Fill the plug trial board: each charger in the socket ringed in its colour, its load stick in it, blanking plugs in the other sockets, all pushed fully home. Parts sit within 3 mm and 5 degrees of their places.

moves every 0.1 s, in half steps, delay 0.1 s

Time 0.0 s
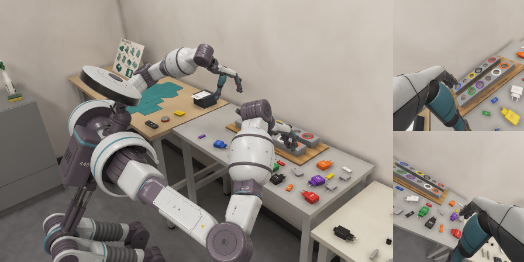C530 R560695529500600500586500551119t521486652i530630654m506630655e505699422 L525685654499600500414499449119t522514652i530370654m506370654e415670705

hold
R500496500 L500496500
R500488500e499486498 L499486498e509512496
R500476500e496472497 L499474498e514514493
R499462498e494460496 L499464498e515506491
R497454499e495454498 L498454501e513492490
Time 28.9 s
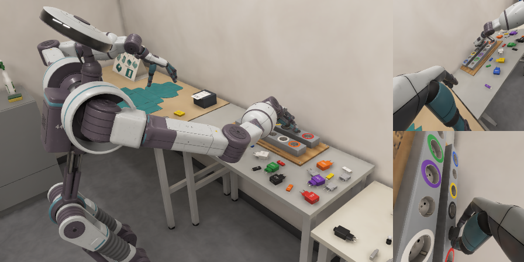C530 R608734645571570489513503599017t523533653i523583655m509556579e517677524 L437675691499600500404499473119t522514652i530370654m506370654e298622694

Rt502518495i503481495
hold
Rt501509498i501490498
R502504499t500500501i501500500
Rt500499500i500501500
hold
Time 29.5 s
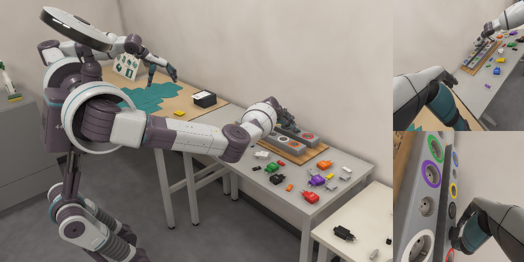C530 R608734645571570489513503599017t523532653i523583655m509556579e517677524 L437675691499600500404499473119t522514652i530370654m506370654e298622694

R500502500t501500500i500501500
Rt500499500
R499492498t501495500i500505500m500500501
R499482498t500491500i499509500m500499506
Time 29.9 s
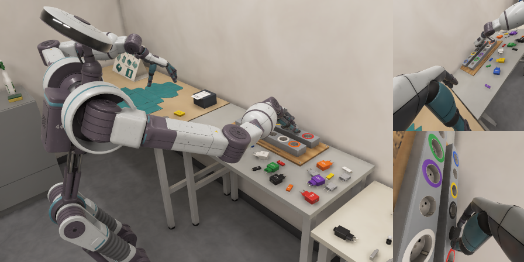C530 R608735645571570489513503599020t523531654i523585655m509556579e517678524 L437675691499600500404499473119t522514652i530370654m506370654e298622694

R500468487t499492500m500500507
R501462469503500501500m500500507
R500472453m500500507e515490442
R498494454503500501500m500499506e510498447
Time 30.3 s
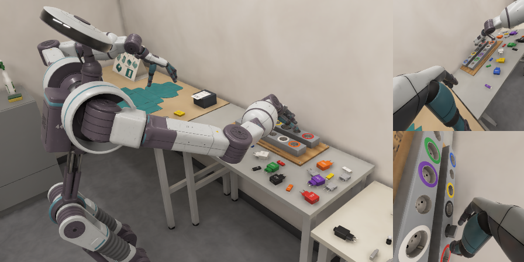C530 R608730642571570489513502599032t522522654i522594655m509556586e519676519 L437675691499600500404499473119t522514652i530370654m506370654e298622694

R498514468m500499505e502506466
R499524485t499500500e498510486
R500522500
R501524502
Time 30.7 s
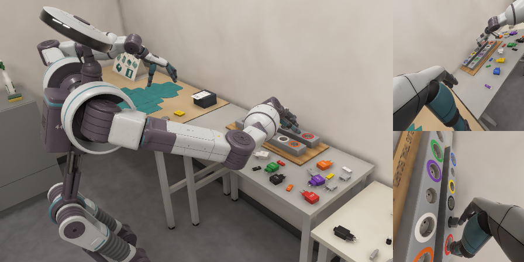C530 R608730635571570491512501599033t522522654i521594655m509555592e520677512 L437675691499600500404499473119t522514652i530370654m506370654e298622694

R500528500i500499500
R501532497
R502528499
R502526499496500502500
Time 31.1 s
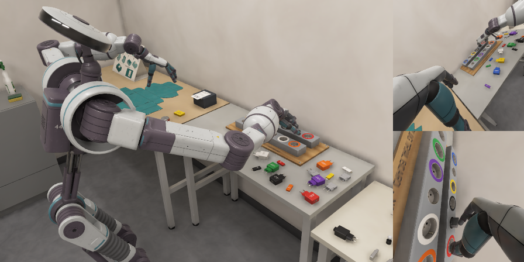C530 R607732635571570492513499599033t521522654i521594655m509555592e519678512 L436675690499600500404499473119t522514652i530370654m506370654e298622694

hold
hold
hold
hold
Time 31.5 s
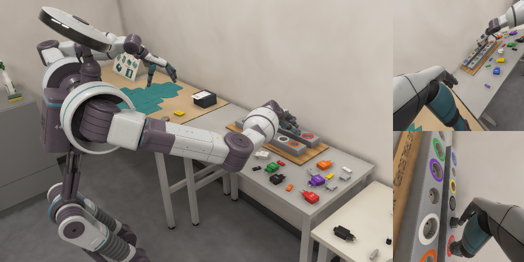C530 R607732635572569492513498599032t521522654i521593655m509555592e519679512 L436675690499600500404499473119t522514652i530370654m506370654e298622694

R502512499t500497500i500504500
R501496497494504505500i500505500
R495466489496514511500
R488436479500524518500i500504500
R479428464505538524500i500501500
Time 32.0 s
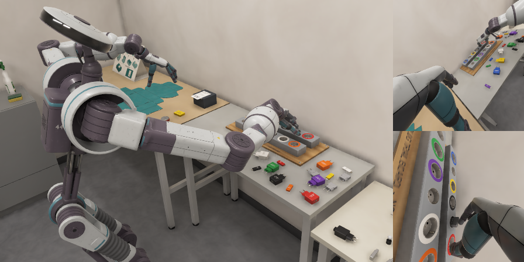C530 R607729634568572487518500598037t521519654i521598655m509555592e520677510 L437675691499600500404499473119t522514652i530370654m506370654e298622694

R471446452507548530500i500499500e507482490
R470472446513554532500e503494488
R473482447514556531500
R472498445519556531500
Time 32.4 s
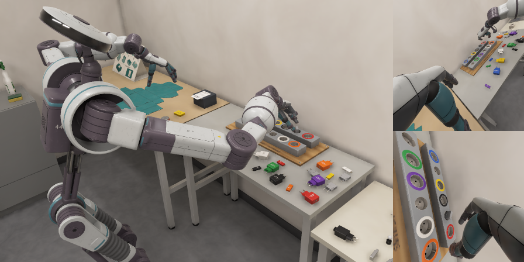C530 R600719624546585475549499587037t521519654i521598655m509555592e521675507 L436675691499600500404499473119t522514652i530370654m506370654e298622694

R471502443520556528500
R471508438523556525500
R468508440525556521500
R468514440527556520500
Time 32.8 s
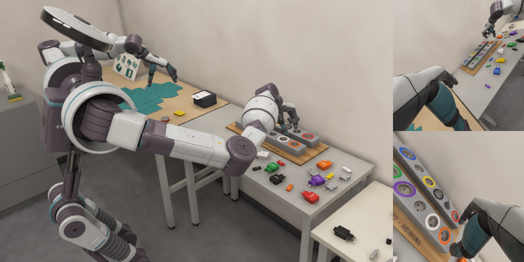C530 R594720614522594476575499566037t521519654i521597655m509555592e519679503 L437675691499600500404499473119t522514652i530370654m506370654e298622694

R469516439528556518500e482536447
R469520439531556514500
R469522437532556512500
R466524436533554509500
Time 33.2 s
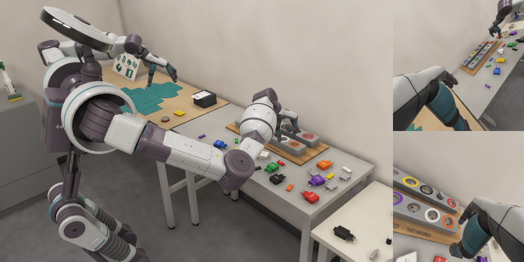C530 R587723602504600491594499533037t521519654i521597655m509555592e515687492 L437675691499600500404499473119t522514652i530370654m506370654e298622694

R465524435533554504500
R462526438533556500500
R462528438532556498500e451552437
R462528438532554494500e445550440
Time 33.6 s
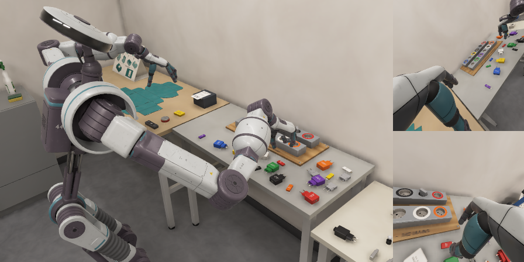C530 R580728591502599515600499496037t521519654i521597655m509555592e507698478 L437675691499600500404499473119t522514652i530370654m506370654e298622694

R462528438532554492500e440550442
R459530440532556487500e435554451
R459532440531556486500
R459534442529556482500
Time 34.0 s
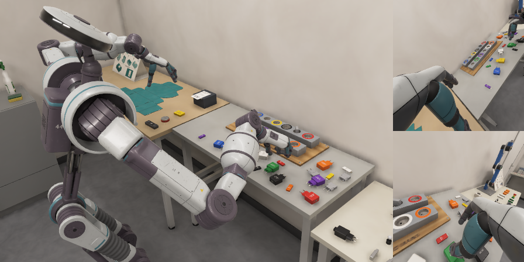C530 R573732579516592535591499459037t521519654i521597655m509555592e495708467 L437675691499600500404499473119t522514652i530370654m506370654e298622694

R460530444526554479500
R462532447523552478500
R465532453518548478500e438546496
R471530463513540481500e452536501
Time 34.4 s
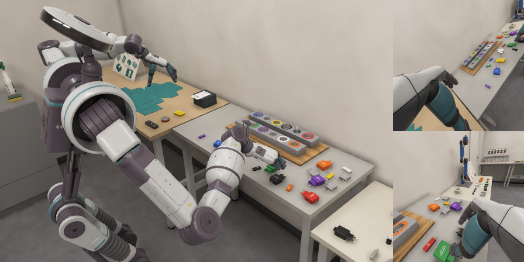C530 R566738568542581541570500429037t521519654i521597655m509555592e480719461 L437675691499600500404499473119t522514652i530370654m506370654e298622694

R477526471509532482500
R484522481506522489500
R490518489503514492500
R496510495
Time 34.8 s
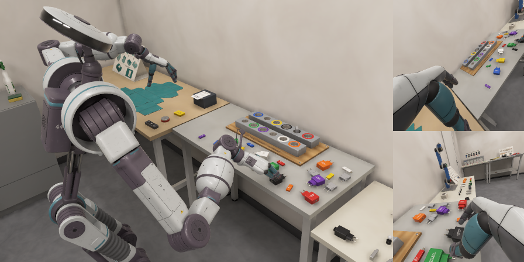C530 R562743561560572536551500414037t521519654i521597655m509555592e471726462 L437675691499600500404499473119t522514652i530370654m506370654e298622694

R499506498
hold
hold
hold
R506502493
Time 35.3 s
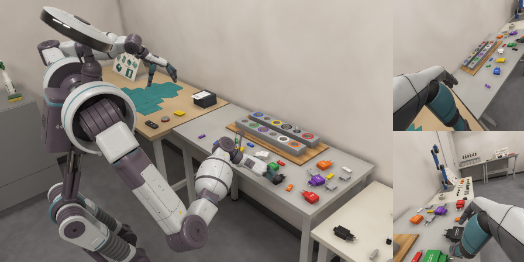C530 R562744561561571535550499413037t521519654i521597655m509555592e471727462 L437675691499600500404499473119t522514652i530370654m506370654e298622694

R509508487501498502500
R511522486
R507532492e494498487
R503534496
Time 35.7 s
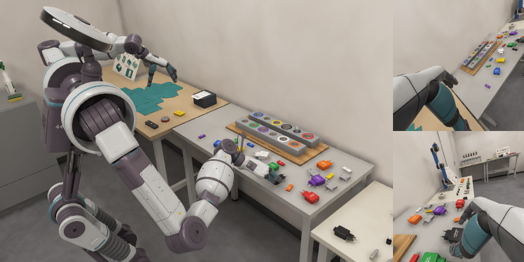C530 R563747559560571535551500414037t521519654i521597655m509555592e470726460 L437675691499600500404499473119t522514652i530370654m506370654e298622694

R502524499
hold
R500504500
hold
